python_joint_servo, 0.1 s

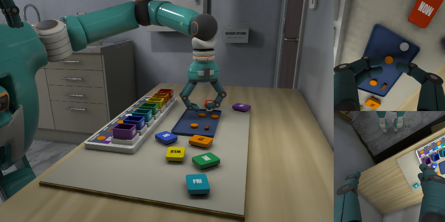R joints 153 54 -77 99 131 -101 -6, 370 -36 307, 0 0 -100, 0 100 0, 126, tips 0 -75 146, 12 74 147, -12 74 147. L joints 99 104 -80 98 -77 79 67, 463 481 35, 0 0 -100, 64 77 0, 25, tips 0 22 129, 12 -21 131, -12 -21 131. Torso joints 384. Base. Camera 923 -162 310, -65 69 -33, 73 68 -3
right.servo_j([2.673, 0.941, -1.347, 1.727, 2.293, -1.768, -0.108])
right.gripper.move(0.126)
right.move_thumb(0.000, -0.075, 0.146)
right.move_index(0.012, 0.074, 0.147)
right.move_middle(-0.012, 0.074, 0.147)
left.servo_j([1.731, 1.820, -1.392, 1.716, -1.337, 1.387, 1.172])
left.gripper.move(0.025)
left.move_thumb(0.000, 0.022, 0.129)
left.move_index(0.012, -0.021, 0.131)
left.move_middle(-0.012, -0.021, 0.131)
torso.move(0.384)
base.move(0.000, 0.000, 0.000)

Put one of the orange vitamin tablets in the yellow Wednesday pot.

left.servo_j([1.726, 1.821, -1.395, 1.719, -1.339, 1.378, 1.170])
left.move_thumb(0.000, 0.022, 0.130)
